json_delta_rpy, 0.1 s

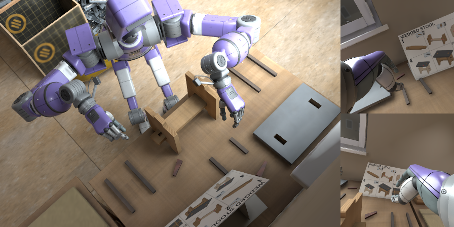R 536 -134 287, 37 48 -80, 89 5 45, 18, tips 15 24 125, 15 70 126, 6 43 74, -10 40 66. L 596 233 205, 28 -15 -95, -90 -38 -21, 21, tips 15 -22 124, 15 -72 125, 6 -43 74, -10 -40 66. Base. Camera 1070 -21 1332, -46 5 -89, 33 94 -12

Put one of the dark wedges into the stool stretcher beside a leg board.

{"right": {"position": {"x": -1.6, "y": 18.3, "z": 8.0}, "rotation": {"roll": 0.8, "pitch": -0.9, "yaw": 4.8}}, "left": {"position": {"x": 18.2, "y": 9.6, "z": -18.2}, "rotation": {"roll": 1.1, "pitch": 3.3, "yaw": 3.3}}}
